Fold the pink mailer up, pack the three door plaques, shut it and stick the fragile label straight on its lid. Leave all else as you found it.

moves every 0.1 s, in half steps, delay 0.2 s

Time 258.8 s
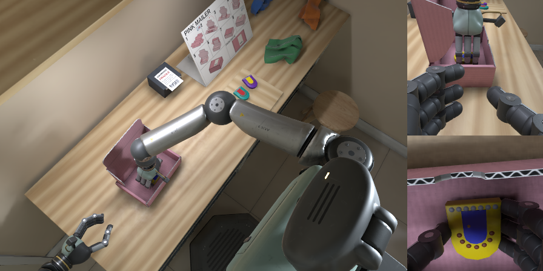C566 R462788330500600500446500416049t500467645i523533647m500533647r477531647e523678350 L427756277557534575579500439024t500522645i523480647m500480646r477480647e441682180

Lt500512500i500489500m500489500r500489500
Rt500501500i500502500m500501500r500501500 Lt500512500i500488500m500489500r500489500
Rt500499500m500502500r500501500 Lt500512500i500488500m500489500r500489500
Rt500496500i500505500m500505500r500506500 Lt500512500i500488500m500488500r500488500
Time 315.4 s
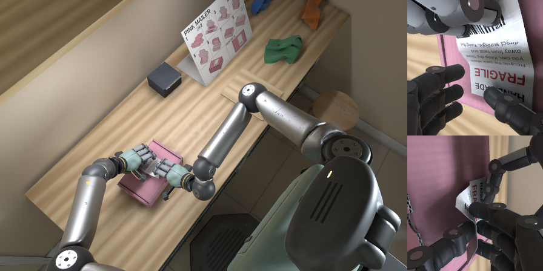C566 R473765329431557545452418532000t500492645i523504644m500508647r477504644e552697371 L457769343546576546445565447021t500518644i523480646m500480646r477480646e437674243

Rt500490500i500509502m500508500r500510502 Lt500514504
Rt500490500i500508502 Lt500515503
Rt500493500 Lt500515503
Rt500495500m500501500r500502501 Lt500516503
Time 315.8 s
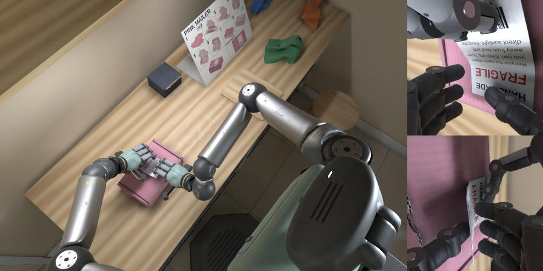C566 R473765329431557545452418532011t500485645i523511645m500514647r477511645e552697371 L457769344546576546445565447022t500519644i523480646m500480646r477480646e437674243

R504498499t500498500
R518498489i500501500r500501500 Lt500516504
R534496479t500502500 Lt500517504
R544496471
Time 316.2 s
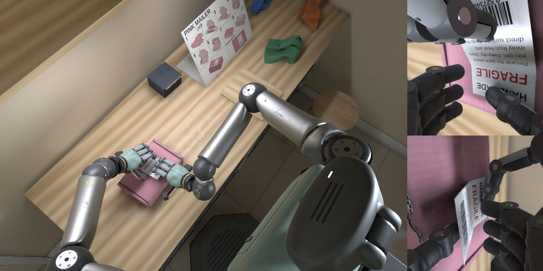C566 R473765329431557545452418532021t500478645i523515646m500516647r477515647e552697371 L457768344546576546445565447022t500520644i523480646m500480646r477480646e437674244

R546496469t500505499 Lt500518504
R544496471t500505499
R537498476t500504499
R523500486
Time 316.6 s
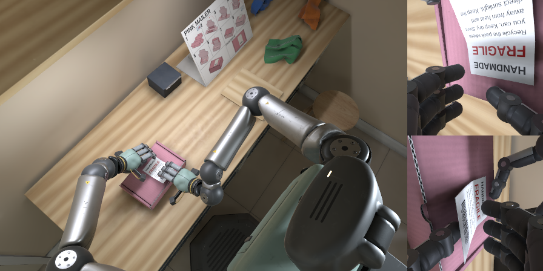C566 R480764324431557545452418532020t500479645i523516646m500516647r477516646e557704370 L457768344546576546445565447023t500521645i523480646m500480646r477480646e437674243

Rt500503500
R500500498t500502500 Lt500516503
hold
hold
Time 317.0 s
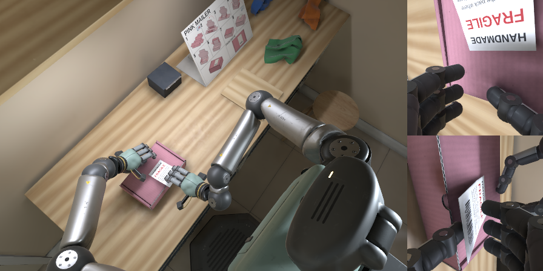C566 R485764321431557545452418532016t500483644i523516646m500516647r477516646e559707369 L457768344546576546445565447024t500521645i523480646m500480646r477480646e437674244

hold
R500500500t500499500 Lt500515503
R498500502t500499501
hold
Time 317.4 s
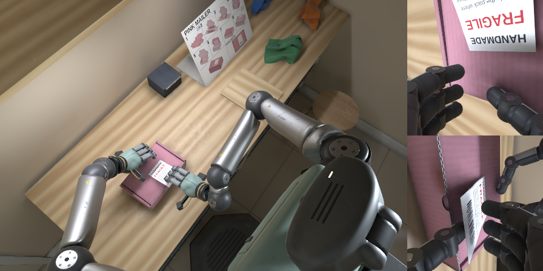C566 R485764321431557545452418532015t500484644i523516646m500516647r477516646e559707369 L457768344546576546445565447024t500521645i523480646m500480646r477480646e437674244

R500500500t500499501
hold
hold
hold
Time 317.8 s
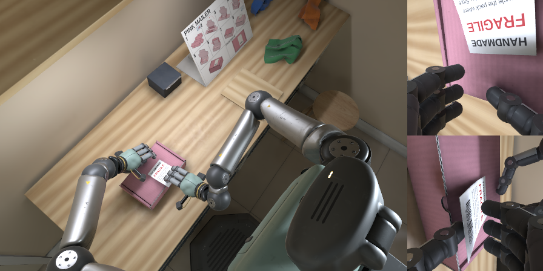C566 R485765321431557545452418532016t500483645i523516646m500516647r477516646e559707369 L457768344546576546445565447023t500521644i523480646m500480646r477480646e437674244

Rt500501499i500497500m500496500r500497500 Lt500515503
Ri500495500m500495500r500496500
Rm500495500r500496500
Ri500495500m500495500r500496500
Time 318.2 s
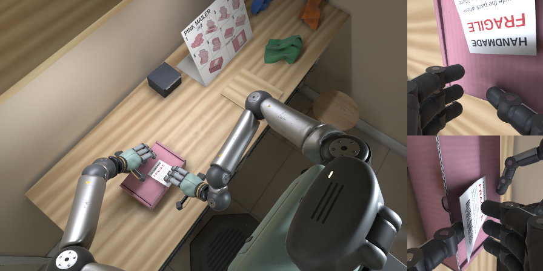C566 R485765321431557545452418532014t500483645i523514647m500515647r477514646e559707369 L457768344546576546445565447023t500521644i523480646m500480646r477480646e437674244

Ri500495500m500495500r500496500
Ri500495500m500495500r500496500
Ri500495500m500495500r500496500
Rr500496500
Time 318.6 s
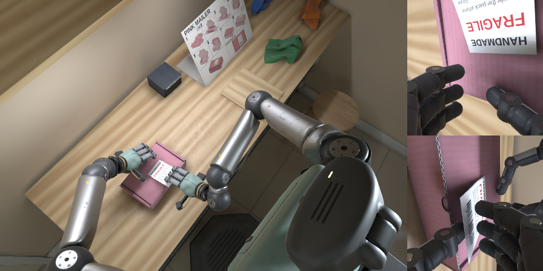C566 R485765321431557545452418532008t500484645i523508647m500509647r477510646e559707369 L457768344546576546445565447023t500521644i523480646m500480646r477480646e437674244

Rt500501500i500500499m500499500r500501500
Rt500504499i500499499m500498499r500500499
Rt500508497i500497498m500497497r500498498
Rt500509496i500496498m500496497r500496498
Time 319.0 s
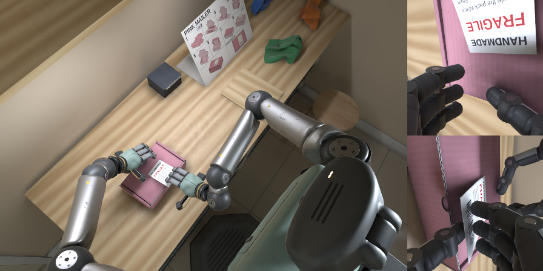C566 R485765321431557545452418532004t500484644i523505646m500505647r477507646e559707369 L457768344546576546445565447023t500521644i523480646m500480646r477480646e437674244

Rt500507497
Rm500496499
Rt500504499
Ri500499500r500499500
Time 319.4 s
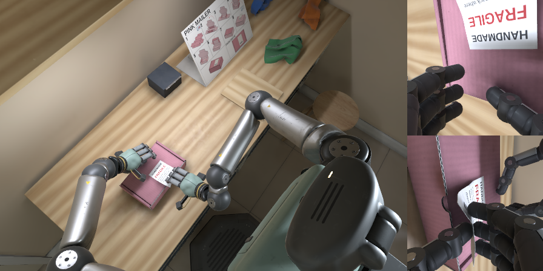C566 R485765321431557545452418532000t500490642i523502644m500504645r477504644e559707369 L457768344546576546445565447023t500521644i523480646m500480646r477480646e437674244

Rm500494498
Ri500499500r500499500
Ri500499500r500499500
Rt500504498r500499500
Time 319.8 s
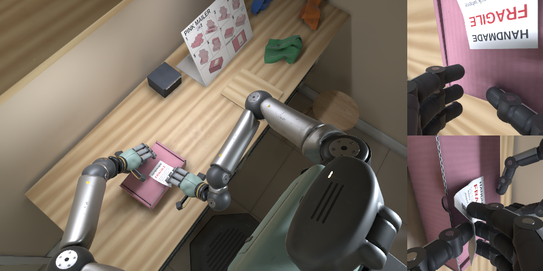C566 R485765321431557545452418532000t500490643i523501644m500504646r477503644e559707369 L457768344546576546445565447023t500521644i523480646m500480646r477480646e437674244

R497492504i500499500 Lt500514502
R488476510m500494497r500499500
R481466515i500499500
R477466518m500493497
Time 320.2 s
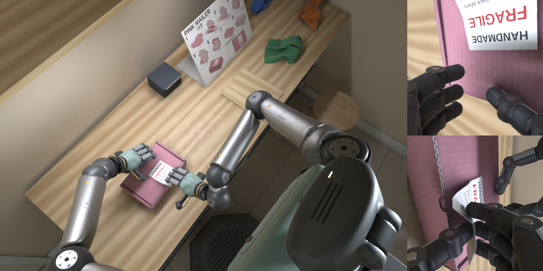C566 R484763321431557545452418532000t500490643i523500644m500504646r477502644e559707369 L457768344546576546445565447023t500521644i523480646m500480646r477480646e437674244

R475466518
R475466518 L501510494t500514504
R479464515
R482460511
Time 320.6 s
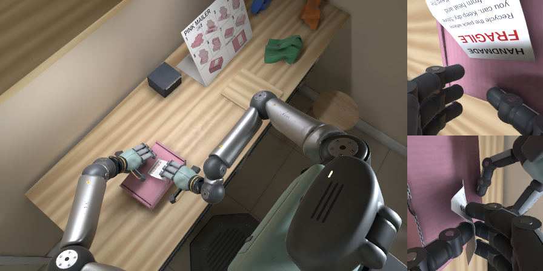C566 R479756325431557545452418532000t500490643i523500644m500504646r477502644e564709370 L457768344546576546445565447023t500521643i523480646m500480646r477480646e437674244

R489468506
R495484503 Lt500514504
hold
Rt500504499 Lt500514504
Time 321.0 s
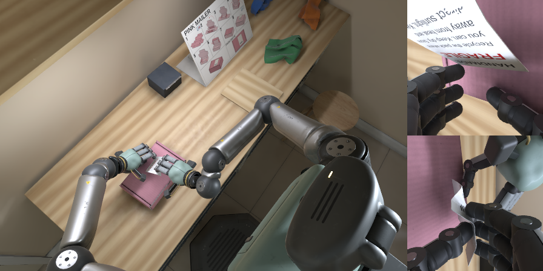C566 R475749327431557545452418532000t500490643i523500644m500504646r477502644e568714369 L457768344546576546445565447023t500521644i523480646m500480646r477480646e437674244

hold
L492494490
Rt500505499i500499500 L472468483
Rm500492497r500499500 L455454468
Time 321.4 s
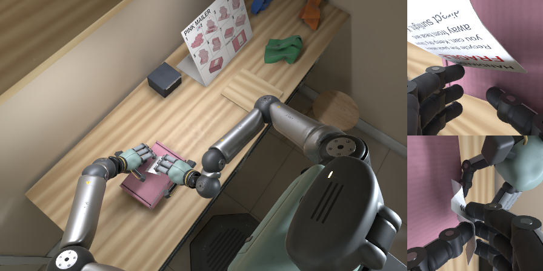C566 R475749327431557545453418532000t500490643i523500644m500504646r477502644e568713369 L457768344546576546445565447023t500521644i523480646m500480646r477480646e437674244

L448460448t500499500
R496496501t500505498i500499500m500491496 L449474428t500491498
R484496511r500499500 L459488420t500490497
R473496518i500499500r500499500 L472496438t500493498
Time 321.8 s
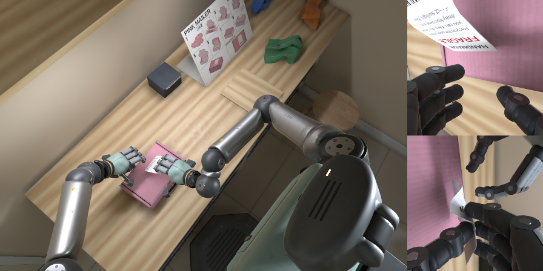C566 R475749328431557545453418532000t500490644i523499644m500504646r477501644e568713369 L446761335546577545445564447034t500531647i523480646m500480646r477480646e434669237

R468498521m500490496 L489500472t500496499
R470502521
R474508522t500506498i500499500r500499500 L504500501
R481516515
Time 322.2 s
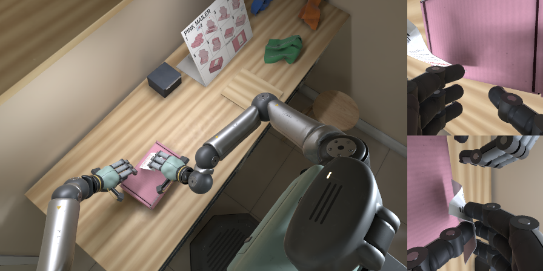C566 R468749331431557545453418532000t500490644i523498645m500504647r477500644e565711370 L441760325546576546445565447025t500523645i523480646m500480646r477480646e432667226

R491526507
R504532499
R518530489i500499500r500499500
R527528482m500489495 L512500514
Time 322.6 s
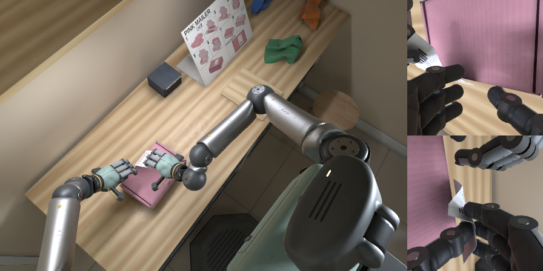C566 R464754334431557545453418532000t500490644i523498645m500504647r477500644e560703372 L441760325546576545445564447025t500523645i523480646m500480646r477480646e432667226

R530530481i500499499 L529502542e507504542
R527532484 L542506560e510510559
R522534488 L544506562e512514559
R516524491 L542514560e516518558
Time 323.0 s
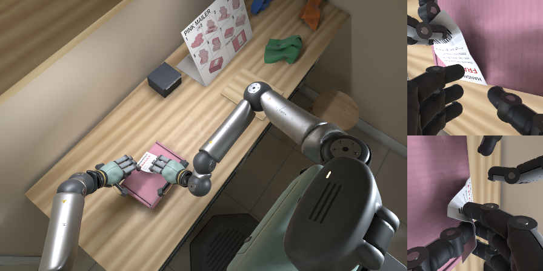C566 R469761331431557545452418532000t500490644i523497644m500503647r477499644e557699373 L445761331546576545445565447025t500523645i523480646m500480646r477480646e433667230

R509512493 L541526556
L532526540
L517512519
L506500503
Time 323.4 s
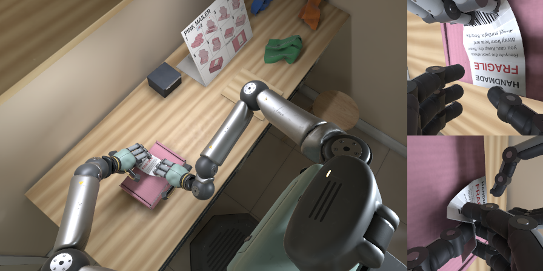C566 R472765329431557545452418532000t500490644i523497644m500503647r477499644e553697372 L454765343546576545445565447025t500523645i523480646m500480646r477480646e436671242

hold
hold
hold
L493488470
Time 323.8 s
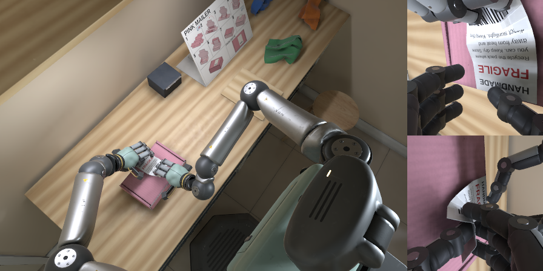C566 R472765329431557545452418532000t500490644i523497644m500503647r477499644e554697372 L455766345546576545445564447025t500523645i523480646m500480646r477480646e437673244

L484480440
L480484426
L481496424
L484510428
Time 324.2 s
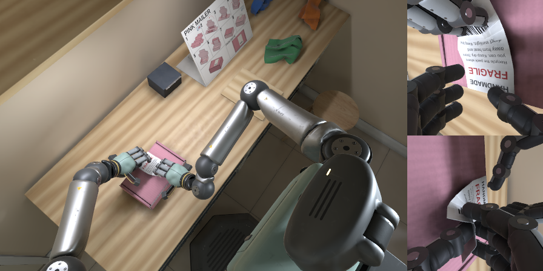C566 R472765330431558545452418532000t500490644i523497644m500503647r477499644e554697372 L452764337546577545445564447025t500522645i523480646m500480646r477480646e435671238

L490520439
L498526465e498506486
R502496502 L500526488
R495486505 L502516500
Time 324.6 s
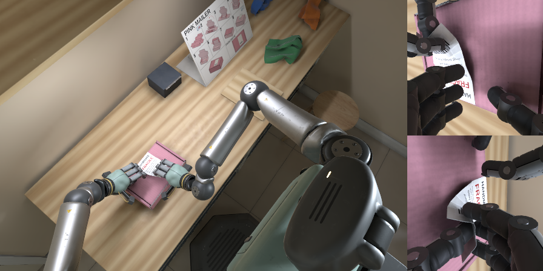C566 R472765329431557545452418532000t500490644i523497644m500503647r477499644e554697372 L448767322546576546445564446025t500522645i523480646m500480646r477480646e432670225

R488474510 L504508501
R485468514e512506502 Lt500505501
R485468514e510508502 Lt500506502
R483470513 Lt500507502
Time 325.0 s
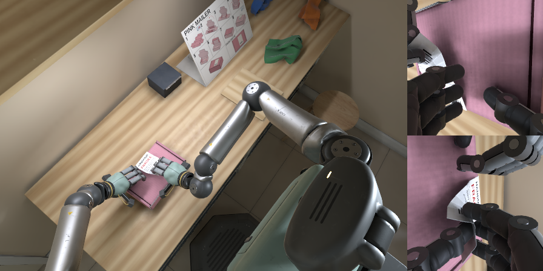C566 R470761331431557545452418532000t500490644i523497644m500503647r477499644e555698373 L448769322546576546445564447020t500518643i523480646m500480646r477480646e433671225

R483470513 Lt500507503
R486466512 Lt500508503
R493468507 Lt500509503
R509476497 Lt500510503
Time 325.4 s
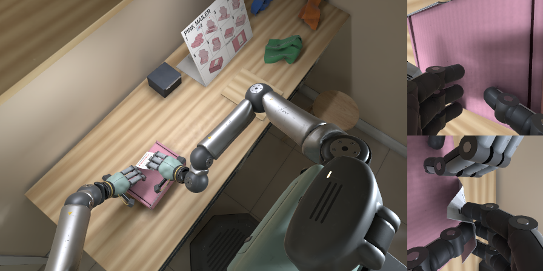C566 R466755333431557545452418532000t500490644i523497644m500503647r477499644e558701373 L448769322546576545445564447020t500518643i523480646m500480646r477480646e433671225

R522488492m500488494
R519506493 Lt500511503
R509518497
R509522495 Lt500512503
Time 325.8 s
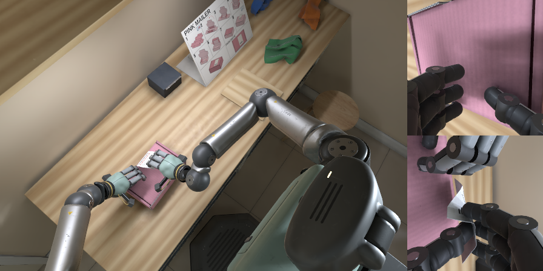C566 R468751333431557544452418532000t500490644i523497644m500503647r477499644e563706371 L448769322546576546445564447021t500519644i523480646m500480646r477480646e433671225

R518522491 Lt500512504
R522522488
R520524487 Lt500513504
R518524489
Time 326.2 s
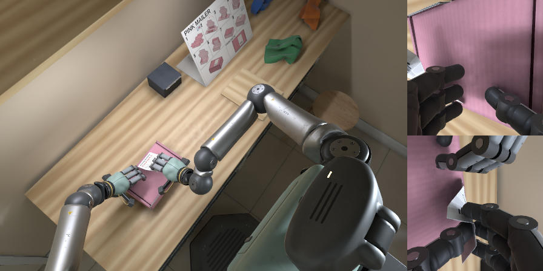C566 R470756331431557545453418532000t500490644i523497644m500503647r477499644e560702373 L448769322546576546445565447022t500520644i523480646m500480646r477480646e433671225

R516528489 Lt500513503
R516528491 Lt500514503
R514524492
R509514495
